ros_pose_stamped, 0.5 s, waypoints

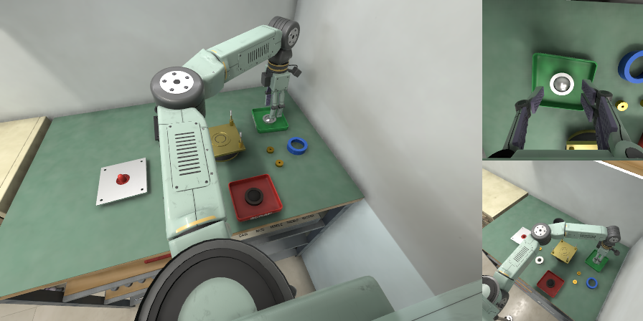R 783 -290 69, 0 0 -100, -100 -4 0, 66. Base. Head -15 52. Camera 229 -20 519, 60 -16 -79, -26 -96 0
pose: {position: {x: 0.7832, y: -0.2898, z: 0.0688}, orientation: {x: 0.720, y: -0.694, z: -0.001, w: 0.000}}
gripper: {position: 0.0658}
base: {forward: 0.0000, left: 0.0000, turn_left: 0.000}
head: {pan: -0.266, tilt: 0.905}

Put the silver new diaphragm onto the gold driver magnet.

pose: {position: {x: 0.7849, y: -0.2867, z: 0.0350}, orientation: {x: 0.723, y: -0.691, z: 0.001, w: -0.001}}
base: {forward: -0.0001, left: 0.0000, turn_left: 0.000}
